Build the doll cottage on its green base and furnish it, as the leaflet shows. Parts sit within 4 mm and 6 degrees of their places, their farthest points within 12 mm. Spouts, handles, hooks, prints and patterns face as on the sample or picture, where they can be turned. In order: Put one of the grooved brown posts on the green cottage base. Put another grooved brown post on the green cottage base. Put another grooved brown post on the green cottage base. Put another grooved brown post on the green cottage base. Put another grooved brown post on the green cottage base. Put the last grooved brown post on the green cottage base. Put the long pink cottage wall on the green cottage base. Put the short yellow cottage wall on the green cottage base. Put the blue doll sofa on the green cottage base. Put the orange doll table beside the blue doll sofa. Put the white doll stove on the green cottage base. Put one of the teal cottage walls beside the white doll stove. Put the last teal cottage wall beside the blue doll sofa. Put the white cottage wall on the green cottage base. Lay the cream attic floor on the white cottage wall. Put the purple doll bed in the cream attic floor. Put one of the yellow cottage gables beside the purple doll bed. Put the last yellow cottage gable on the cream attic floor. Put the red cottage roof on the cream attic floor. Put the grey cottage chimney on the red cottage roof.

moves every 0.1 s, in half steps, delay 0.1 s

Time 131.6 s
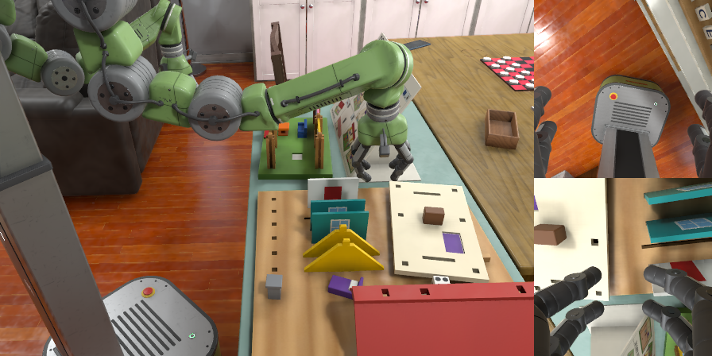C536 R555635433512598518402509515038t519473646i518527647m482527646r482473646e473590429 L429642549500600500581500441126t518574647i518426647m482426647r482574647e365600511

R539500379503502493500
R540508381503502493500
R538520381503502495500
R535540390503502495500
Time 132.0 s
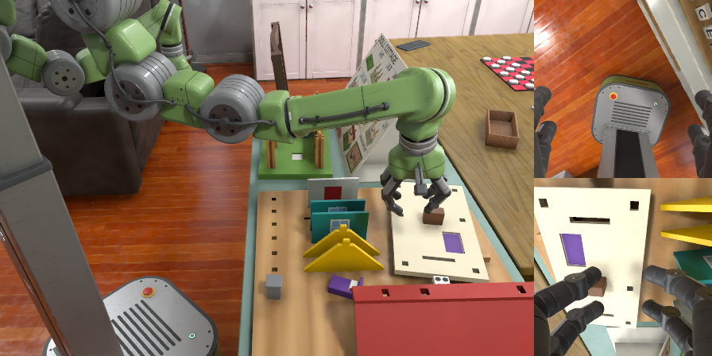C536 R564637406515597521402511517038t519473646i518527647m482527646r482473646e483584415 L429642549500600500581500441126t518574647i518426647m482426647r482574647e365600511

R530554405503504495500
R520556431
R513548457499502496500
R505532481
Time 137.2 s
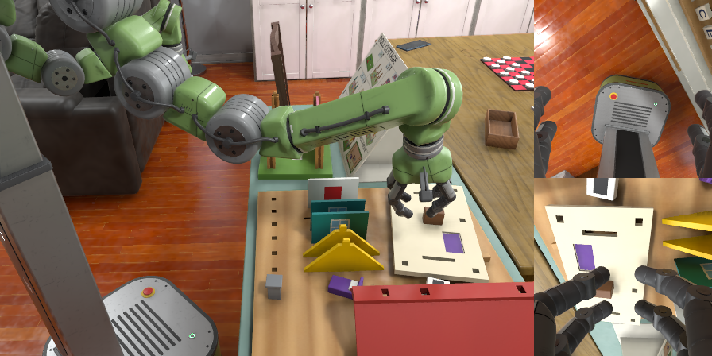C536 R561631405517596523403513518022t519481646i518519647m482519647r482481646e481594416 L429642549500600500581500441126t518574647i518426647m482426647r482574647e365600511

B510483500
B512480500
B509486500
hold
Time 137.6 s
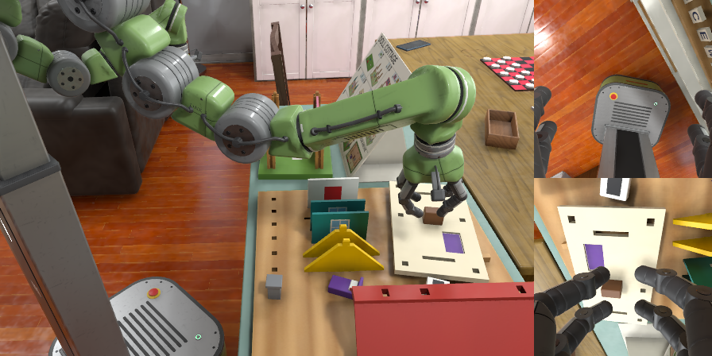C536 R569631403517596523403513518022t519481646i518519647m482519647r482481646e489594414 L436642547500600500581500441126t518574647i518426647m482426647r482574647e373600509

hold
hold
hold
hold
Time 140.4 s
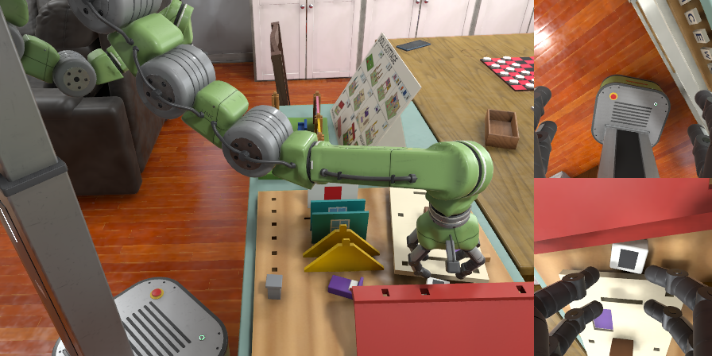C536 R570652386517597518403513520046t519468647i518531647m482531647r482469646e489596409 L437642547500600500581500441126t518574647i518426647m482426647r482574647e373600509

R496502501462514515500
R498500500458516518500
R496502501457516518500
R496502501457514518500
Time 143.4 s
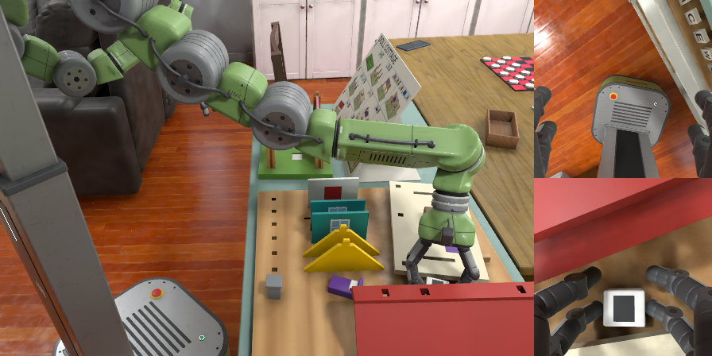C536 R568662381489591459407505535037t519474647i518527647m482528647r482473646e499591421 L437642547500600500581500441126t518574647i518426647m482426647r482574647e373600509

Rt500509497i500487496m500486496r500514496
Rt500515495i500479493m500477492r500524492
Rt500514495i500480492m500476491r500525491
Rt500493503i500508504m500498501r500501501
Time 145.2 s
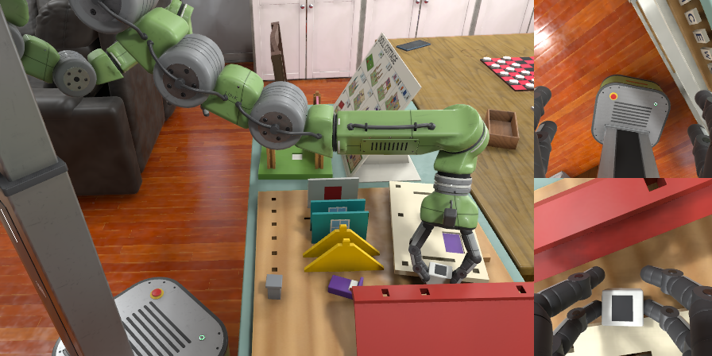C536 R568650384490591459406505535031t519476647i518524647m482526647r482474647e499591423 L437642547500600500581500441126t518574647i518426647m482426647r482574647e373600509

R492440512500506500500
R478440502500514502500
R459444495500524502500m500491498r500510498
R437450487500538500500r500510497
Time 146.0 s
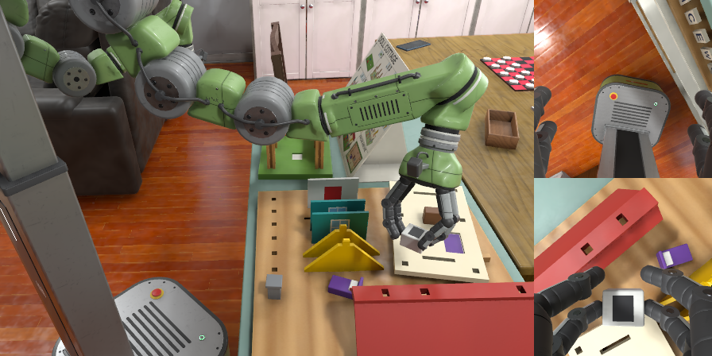C536 R548631384474591467430506572032t519476647i518524647m482526647r482474647e489588420 L437642547500600500581500441126t518574647i518426647m482426647r482574647e373600509

R399500480501562504500
R397502480501562504500r500512497
R397506480500562502500m500488497
R399518482500558502500
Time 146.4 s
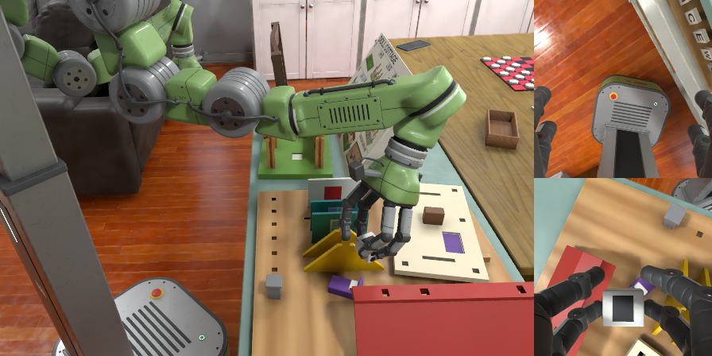C536 R526631380462591482469506595032t519476647i518524647m482526647r482474647e476580417 L437642547500600500581500441126t518574647i518426647m482426647r482574647e373600509

R405532482500554502500
R422552486500546502500m500487497r500513496e460514491
R441566488502534502500e472522493
R464574492500520502500e485532495 Le500500500
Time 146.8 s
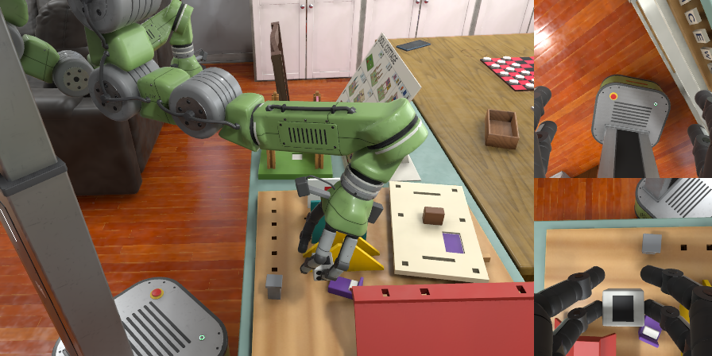C536 R508640377458591498506505600032t519476647i518524647m482526647r482475647e466583415 L437642547500600500581500441126t518574647i518426647m482426647r482574647e373600509

R481576497500510502500m500486496r500513496
R494562499500504500500
R496546499m500485496r500514496
R496526501
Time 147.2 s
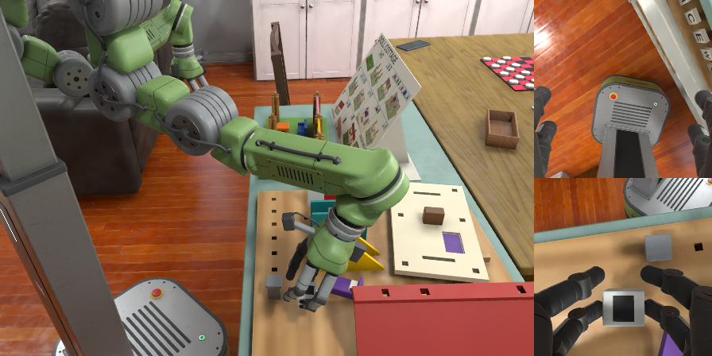C536 R505655376457590502513504599032t519476647i518524647m482526647r482475647e466591415 L437642547500600500581500441126t518574647i518426647m482426647r482574647e373600509

R496510501
R498502500m500484496
hold
Rm500484495r500515496
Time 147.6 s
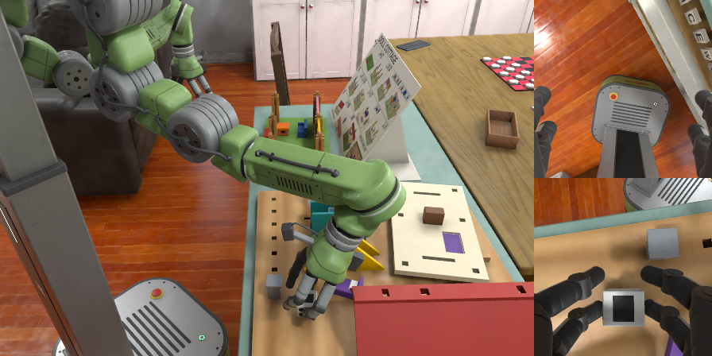C536 R505658376458591501513505599032t519476647i518524647m482526647r482475647e466593415 L437642547500600500581500441126t518574647i518426647m482426647r482574647e373600509

Rm500483495
R498500500
R498504500500502500500
R500508498500502502500m500483495r500516496
R500512498
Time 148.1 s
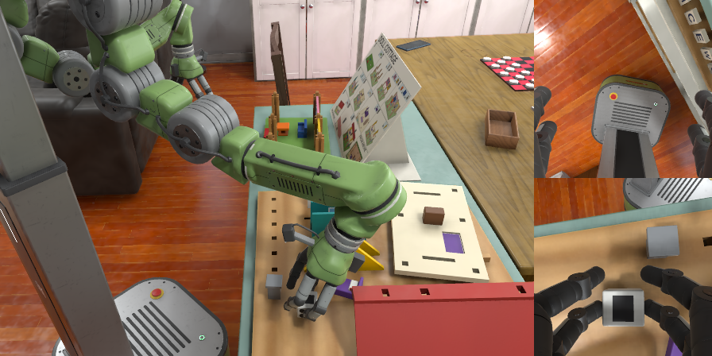C536 R505659376457590502514505599032t519476647i518524647m482526647r482475647e466593414 L437642547500600500581500441126t518574647i518426647m482426647r482574647e373600509

R500510498m500482495
R498508500m500482494
R496506501r500517495
R496506501m500482494
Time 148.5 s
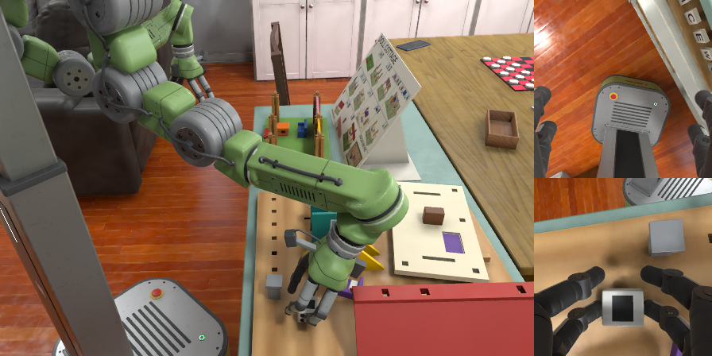C536 R505661376457590502514505599032t519476647i518524647m482525647r482474647e467594414 L437642547500600500581500441126t518574647i518426647m482426647r482574647e373600509

Rr500518495
R498500500m500482494
hold
Rm500481494r500519494
hold
Rt500497500i500503500m500484495r500516495
Rt500492500i500508500m500490496r500510496
R498498500t500491500i500509500m500493496r500508496
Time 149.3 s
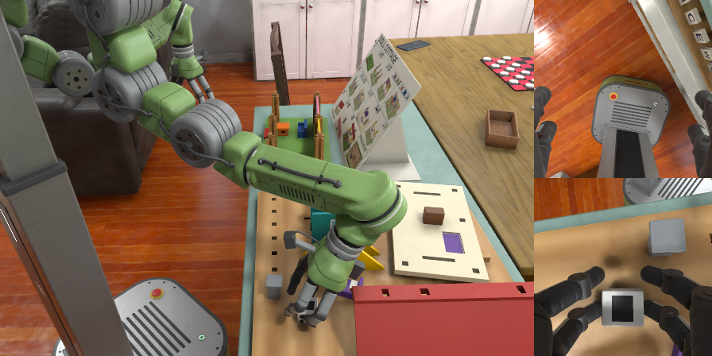C536 R505662376457590502514505599035t519475647i518525647m482525647r482474647e467595414 L437642547500600500581500441126t518574647i518426647m482426647r482574647e373600509

Rm500494496r500506496
Rm500495497r500505497
Rm500497498r500503498
Rm500498499r500502499
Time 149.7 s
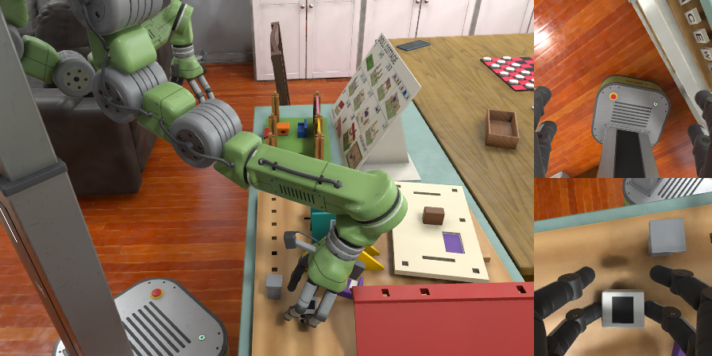C536 R505662376457590502514505599050t519467647i518533647m482526645r482474645e467595414 L437642547500600500581500441126t518574647i518426647m482426647r482574647e373600509

Rm500499500r500501500
Rm500500501r500500501
Rm500502501r500499501
Rm500502501r500498501
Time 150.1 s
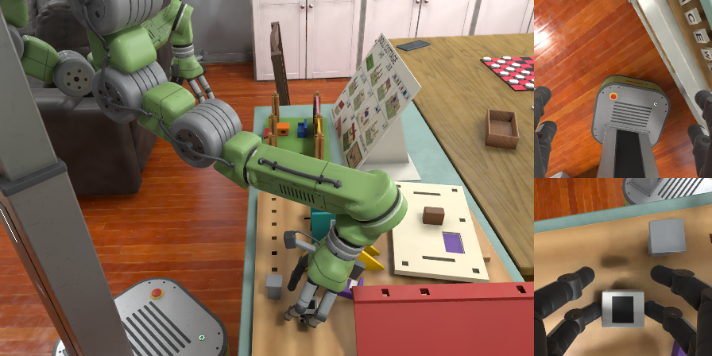C536 R505662376457590502514505599050t519467647i518533647m482528645r482472645e467595414 L437642547500600500581500441126t518574647i518426647m482426647r482574647e373600509

Rm500504501r500496501
Rm500505501r500495501
hold
hold
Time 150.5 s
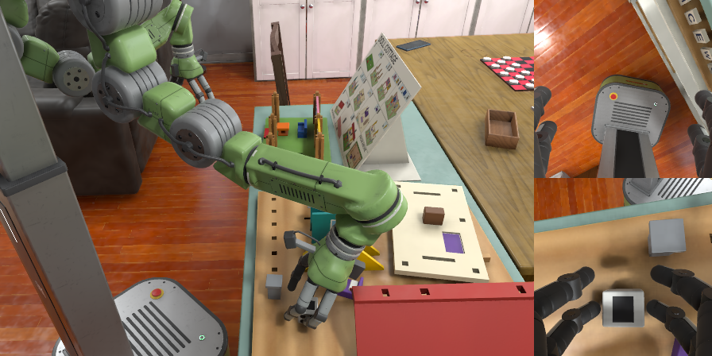C536 R505662376457590502514505599050t519467647i518533647m482532646r482468646e467595414 L437642547500600500581500441126t518574647i518426647m482426647r482574647e373600509

hold
Rm500501500r500499500
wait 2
R498488500
R498478500
R498470500
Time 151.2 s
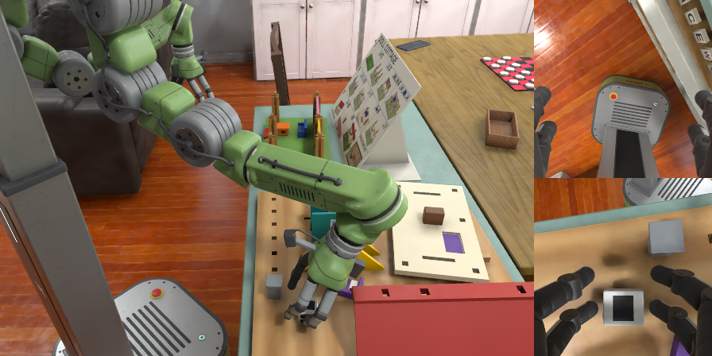C536 R505660376457590502514505599050t519467647i518533647m482533646r482467646e467593414 L437642547500600500581500441126t518574647i518426647m482426647r482574647e373600509

R498466500
R498474500499496496500
R496486499500490490500
R496494499500474478500
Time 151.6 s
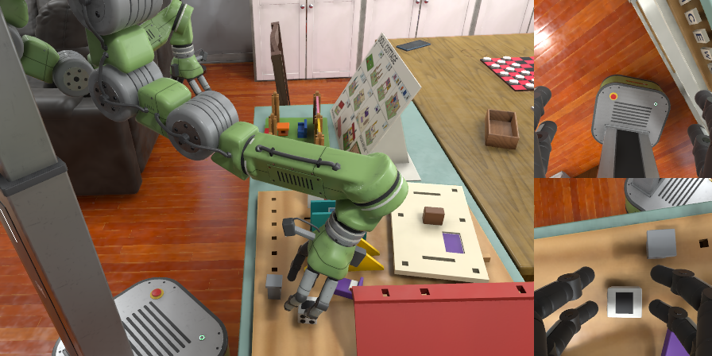C536 R505655376460592500510504599050t519467647i518533647m482533646r482467646e464592416 L437642547500600500581500441126t518574647i518426647m482426647r482574647e373600509

R496494499501458461500
R496492501507442448500e410526545
R494492499515432438500
R495494495523428437500
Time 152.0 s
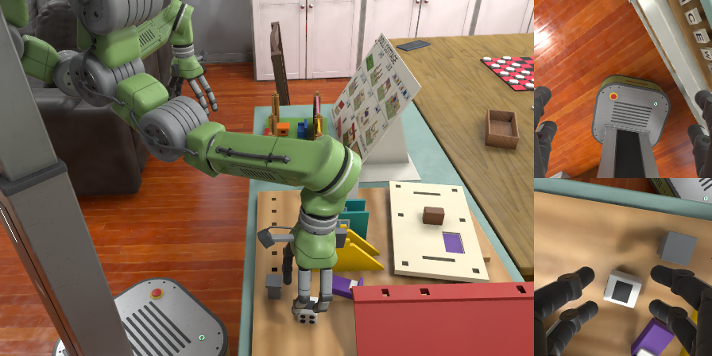C536 R506654376497600497471502596050t519467647i518533647m482533646r482467646e447597424 L437642547500600500581500441126t518574647i518426647m482426647r482574647e373600509

R497496492531426437500
R500500490541424444500
R504502489548426451500
R504502489550432461500
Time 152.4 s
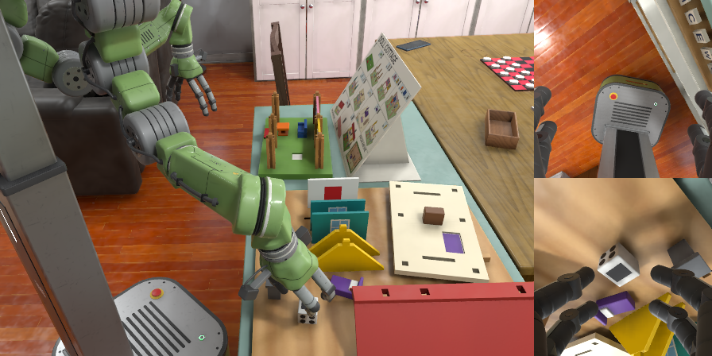C536 R507654375530589535424500565050t519467647i518533647m482533646r482467646e446597417 L437642547500600500581500441126t518574647i518426647m482426647r482574647e373600509

R504502491547440469500
R505502493544446476500
R503502495538452483500
R503500495532460488500
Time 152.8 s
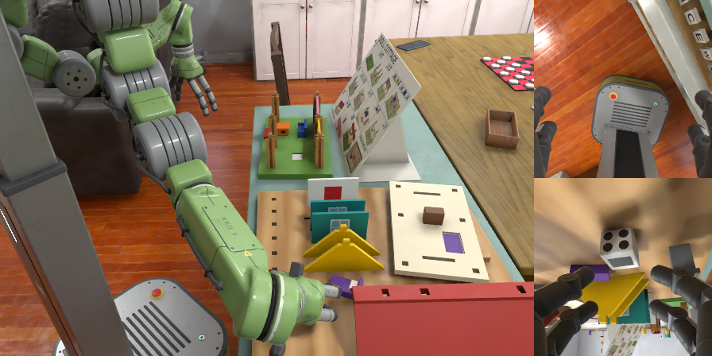C536 R508654374522565573404500529050t519467647i518533647m482533646r482467646e458589392 L437642547500600500581500441126t518574647i518426647m482426647r482574647e373600509

R502500498523472494500
R502500498511484496500
Re508514490
R498498500500498500500e499516504 Le500498500
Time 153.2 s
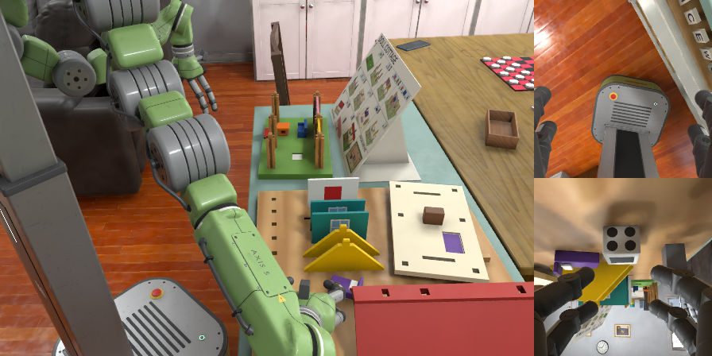C536 R508654374513554583401500516050t519467647i518533647m482533646r482467646e465585382 L437642547500600500581500441126t518574647i518426647m482426647r482574647e373600509

Re499510504
hold
Rt500503500i500498500m500498500r500502500
R498504500500502500500t500503499i500496499m500496499r500504499
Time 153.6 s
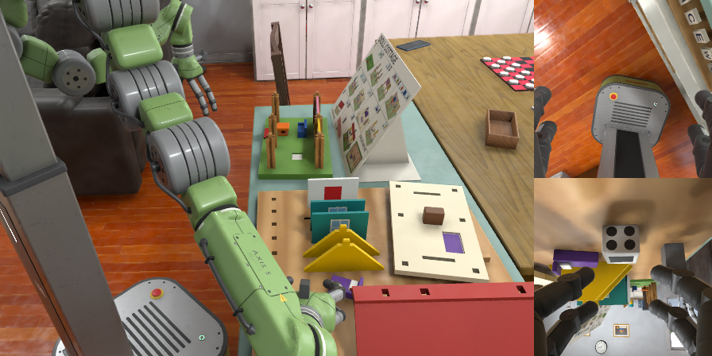C536 R508654374513554583401500515050t519467647i518533647m482533646r482467646e465586382 L437642547500600500581500441126t518574647i518426647m482426647r482574647e373600509

R498510500t500510498i500485497m500486497r500514497
R498516500t500501500i500499500m500499500r500501500
R498520500i500502501m500501501r500498501
R498524502498500500500m500505502r500495502
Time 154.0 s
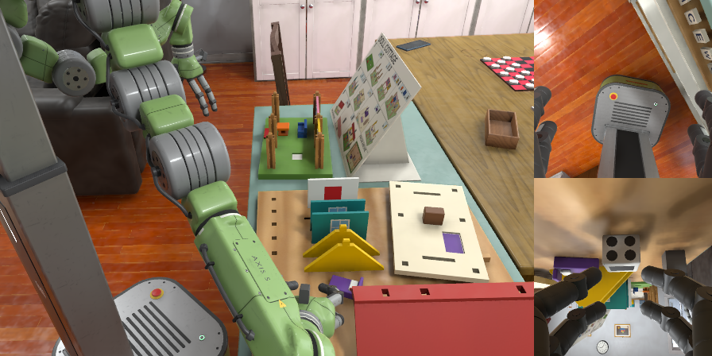C536 R508658374513554583401500516040t519471646i518528646m482528646r482472646e465589382 L437642547500600500581500441126t518574647i518426647m482426647r482574647e373600509

R498520500
R498514500
R498508500
hold
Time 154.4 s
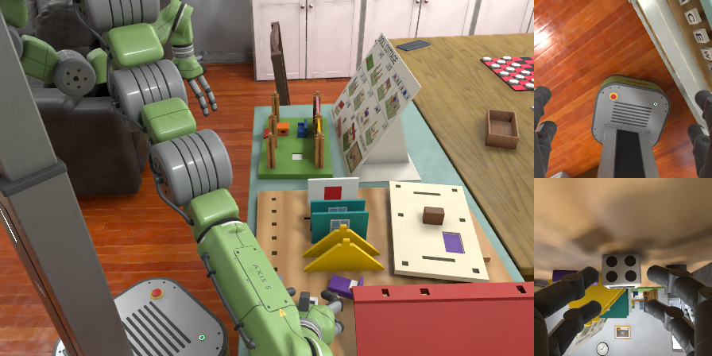C536 R508661374513555583401500516044t519470647i518530647m482530647r482470647e465591381 L437642547500600500581500441126t518574647i518426647m482426647r482574647e373600509

hold
hold
Rt500505500i500495500m500495500r500505500
hold
Rt500505500i500495500m500495500r500505500
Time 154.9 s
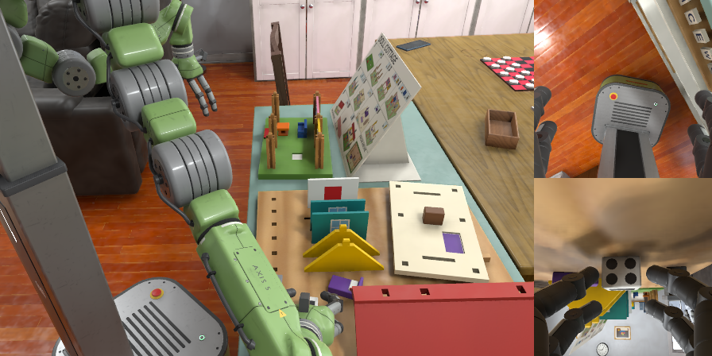C536 R508661374513555583401500516037t519474647i518527647m482527647r482473647e465591381 L437642547500600500581500441126t518574647i518426647m482426647r482574647e373600509

Rt500505500i500495500m500495500r500505500
Rt500503499i500496499m500496499r500504499
Rt500510497i500486496m500486496r500514496
Rt500517493i500474490m500476490r500524490
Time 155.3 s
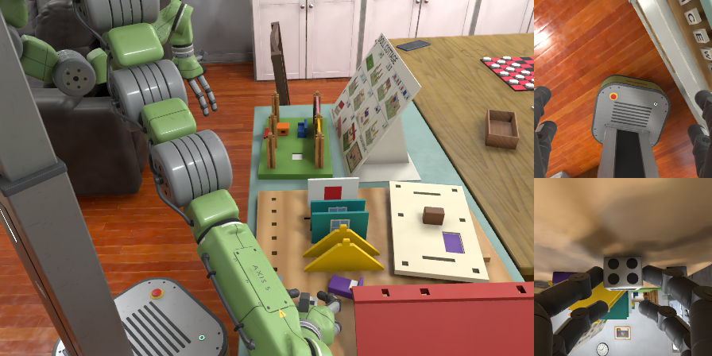C536 R508661374513555583401500516030t519477646i518524646m482520646r482480646e465591381 L437642547500600500581500441126t518574647i518426647m482426647r482574647e373600509

Rt500520492i500470487m500474488r500526488
Rt500517494i500475490m500486494r500514494
Rt500516495i500478492m500495499r500505499
Rt500513496i500482494m500499501r500501501
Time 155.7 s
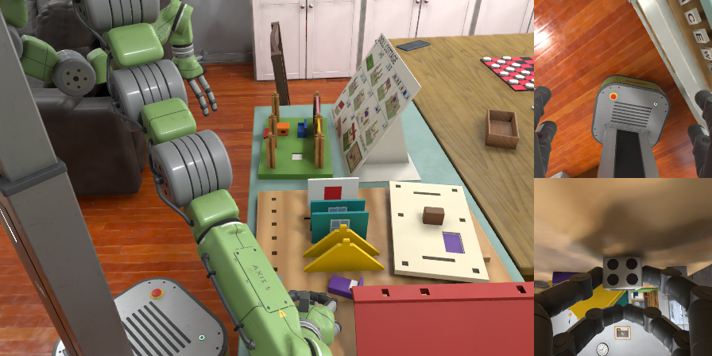C536 R508661374513555583401500516028t519478646i518522646m482506641r482494641e465591381 L437642547500600500581500441126t518574647i518426647m482426647r482574647e373600509

Rt500511498i500485496m500502502r500498502
Rt500508498i500489497m500505502r500495502
R498496502t500505499i500492499m500508503r500492503
R498488502t500504499i500494499m500508503r500492503e495508507 Le500498500
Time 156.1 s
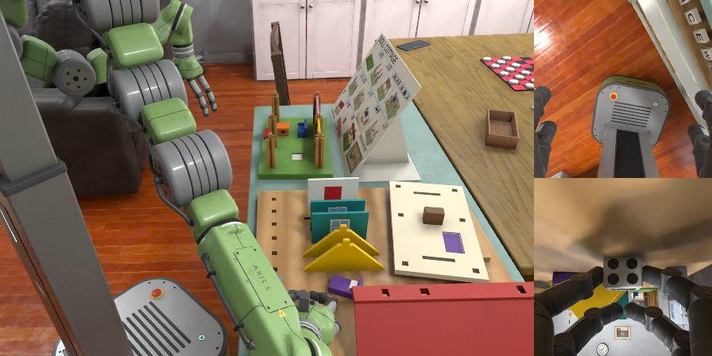C536 R508661374513555583401500516029t519478647i518523647m482510643r482490643e465591381 L437642547500600500581500441126t518574647i518426647m482426647r482574647e373600509

R498480500498500500500t500503499i500495499m500507502r500493502
R498476500494500501500m500505501r500495501
R498476502486496501500t500502499i500496499m500504501r500496501
R499482504470492503500m500503501r500497501
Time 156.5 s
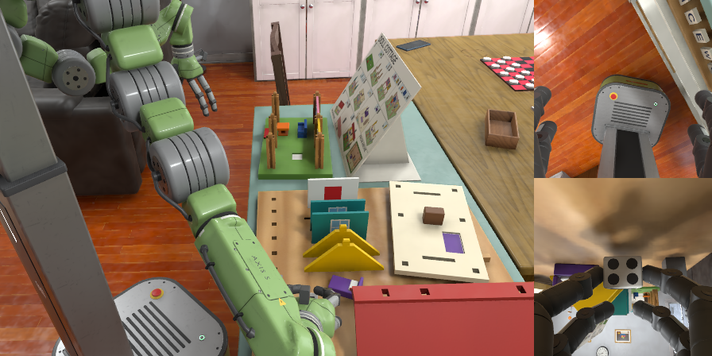C536 R508657374512560579401500515030t519477647i518524647m482518645r482482645e463591386 L437642547500600500581500441126t518574647i518426647m482426647r482574647e373599509

R499486506452488507500t500504499i500495498m500501500r500499500
R499488508436484505500t500506499i500492498m500497499r500503499
R499490506430482505500t500507498i500490497m500494498r500506498
R497494507427480503500t500507498
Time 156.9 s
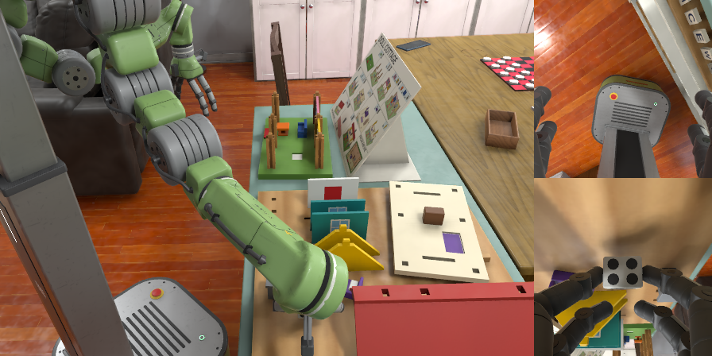C536 R508656374502589546400501504030t519477647i518523647m482516645r482484645e458595405 L437642547500600500581500441126t518574647i518426647m482426647r482574647e373599508

R495500505427480501500t500506498i500491497m500498499r500502499
R494504503426482497500t500505499i500493498m500502501r500498501
R494508499426482493500t500504499i500494499m500504502r500496502
R493512497425482491500t500503499i500495499
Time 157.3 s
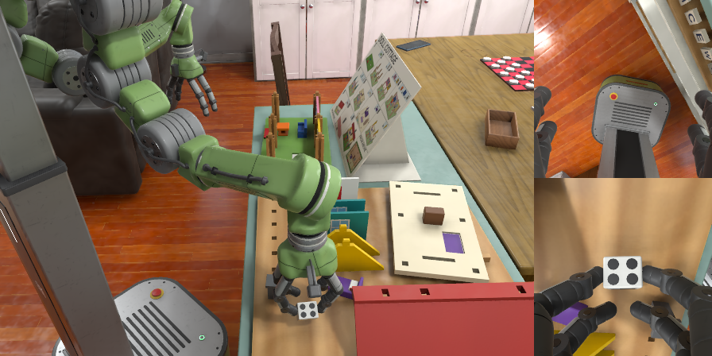C536 R507657373501600491401500489030t519477647i518523647m482516645r482484645e446604425 L437642547500600500581500441126t518574647i518426647m482426647r482574647e373599509

R493514497433484490500t500503499i500496499m500503501r500497501
R493514497443486490500i500496499m500503500r500497500
R495512497456488492500t500502499i500497499
R497508496475492494500
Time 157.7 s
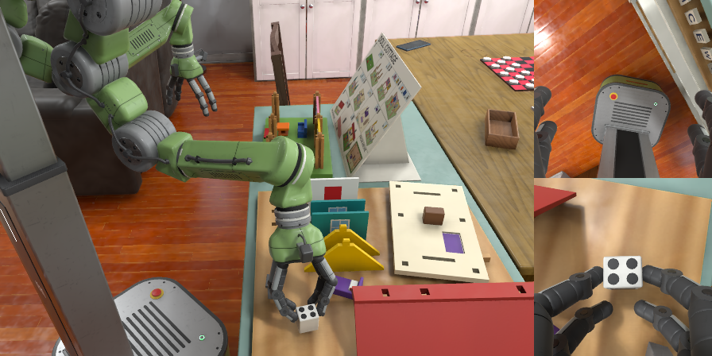C536 R506659371511587451402500479031t519477647i518524647m482519646r482481646e430609436 L437642547500600500581500441126t518574647i518426647m482426647r482574647e373599509

R500502498489496496500t500504499i500493499m500498500r500502500
Rt500508498i500489497m500493498r500507498
Rt500512497i500484495m500488496r500512496
Rt500510497i500485495m500491497r500509497
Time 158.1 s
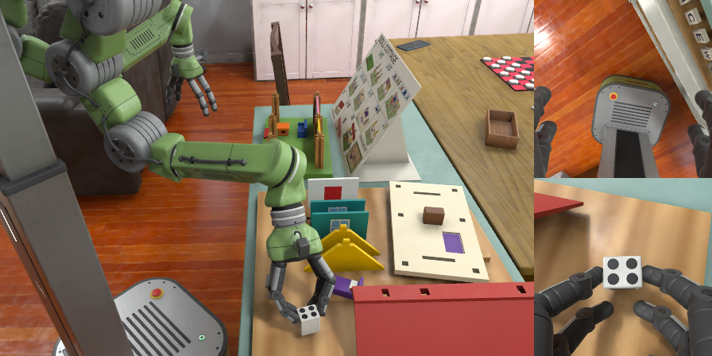C536 R506660371513584447403501477029t519478647i518523647m482514644r482486644e428610437 L437642547500600500581500441126t518574647i518426647m482426647r482574647e373599509

Rt500507498i500489497m500498500r500502500
Rt500505499i500491498m500504502r500496502
R498500498t500504499i500493498m500507502r500493502
R498502498t500504499i500494499m500506502r500494502
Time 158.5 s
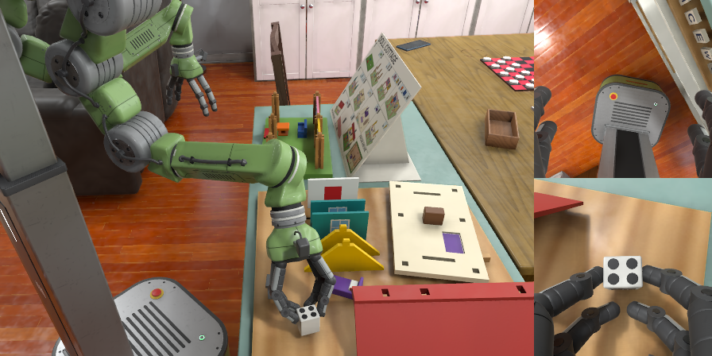C536 R506660371513584447403500477030t519477647i518523647m482513644r482487644e428610437 L437642547500600500581500441126t518574647i518426647m482426647r482574647e373599509

R498502498t500503499i500496499m500505501r500495501
Rm500504501r500496501
Ri500496499
Rt500502499i500497499m500502501r500498501
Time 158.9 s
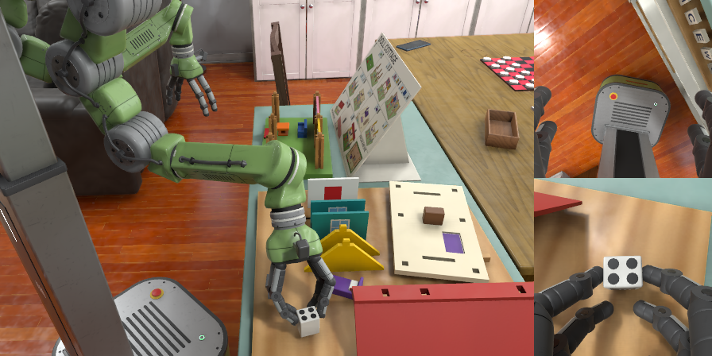C536 R506660371513584447403500477031t519477647i518524647m482519646r482481646e428610437 L437642547500600500581500441126t518574647i518426647m482426647r482574647e373599509

hold
R500502502502500502500t500503499i500496499
R503504504507500503500t500505499i500493498m500497499r500503499
R501506504509500503500t500506498i500491497m500496498r500504498
R498508500
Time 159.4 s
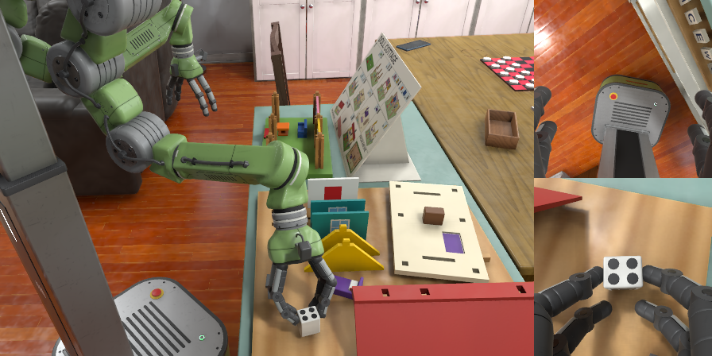C536 R506661371512586450403500477030t519477647i518523647m482517645r482483646e430610436 L437642547500600500581500441126t518574647i518426647m482426647r482574647e373599509

R500508500i500493498
R500508500i500492498m500499500r500501500
R498506500t500507498i500490497m500497499r500503499
R498504500i500489497r500504499
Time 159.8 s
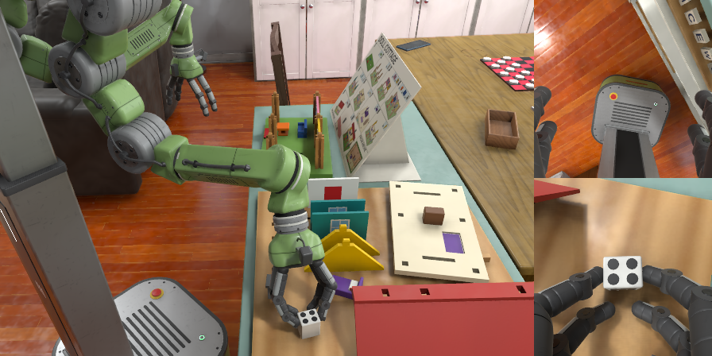C536 R506663371511586451403500477030t519477646i518523647m482515644r482485645e430610436 L437642547500600500581500441126t518574647i518426647m482426647r482574647e373599509

Rr500503499
Ri500490497m500499500r500501500
Ri500491498m500501501r500499501
Rt500506499i500492498r500498501
Rt500504499i500494499
Rt500502500i500498500r500500499
Rt500499500i500501500m500500499
Rr500500499
Rt500498499i500502499m500502499r500498500
Rt500498499m500503500r500497500
Rt500495500i500505500m500507501r500493501
